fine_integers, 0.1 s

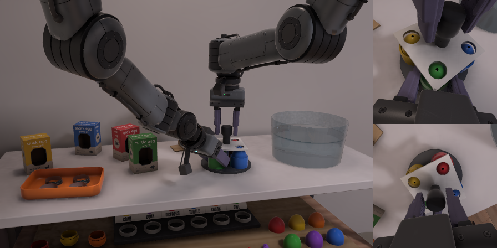R 550 -158 106, 0 0 -100, -41 -91 0, 40. L 523 -122 32, 46 -62 -64, -81 -59 0, 48. Base. Camera -351 161 371, 94 -21 -25, -22 -98 0
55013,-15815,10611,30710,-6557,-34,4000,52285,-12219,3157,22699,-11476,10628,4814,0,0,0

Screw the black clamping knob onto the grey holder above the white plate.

54975,-15794,10539,30707,-6573,-25,4223,52280,-12228,3160,22724,-11470,10590,4010,-10,1,-1
